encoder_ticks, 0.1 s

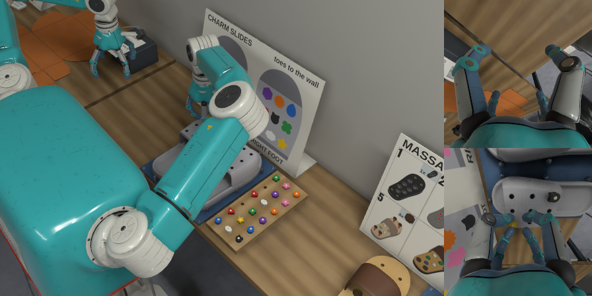R joints 115 15 -94 70 -63 77 115, 452 66 107, 0 0 -100, -74 67 0, 23, tips 0 -17 122, 19 0 123, 0 20 123, -18 0 122. L joints 104 97 -87 128 -69 86 -36, 346 351 157, -1 0 -100, 6 -100 0, 109, tips 0 61 123, 61 0 123, 0 -61 123, -61 0 123. Torso joints 357. Base. Camera -151 -773 1075, 42 54 -73, 78 -62 -1
3356,2220,984,2843,1330,2925,3351,23,0,-17,122,19,0,123,0,20,123,-18,0,122,3228,3146,1061,3504,1261,3030,1641,109,0,61,123,61,0,123,0,-61,123,-61,0,123,357,0,0,2048

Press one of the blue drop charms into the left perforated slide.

3366,2316,979,3004,1322,2895,3408,26,0,-20,123,19,0,123,0,19,123,-19,0,123,3228,3148,1061,3505,1260,3029,1641,108,0,61,123,61,0,123,0,-61,123,-61,0,123,357,0,0,2048
